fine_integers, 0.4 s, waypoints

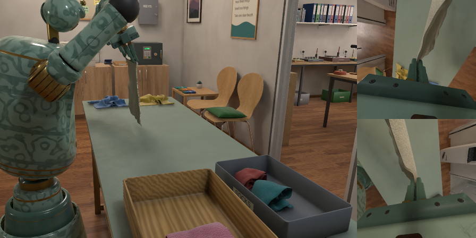R 406 30 340, 44 1 -90, 90 -1 44, 3. L 414 285 339, 45 -1 -89, -89 0 -45, 3. Base. Camera 148 -1268 469, 32 91 -28, 95 -32 2
40556,3043,34023,19836,19685,4718,267,41390,28460,33945,-19551,19669,-4746,280,0,0,0

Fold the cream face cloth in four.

37791,3100,32167,19806,19648,4722,38,38667,28407,31343,-19542,19639,-4765,57,1,-18,-1
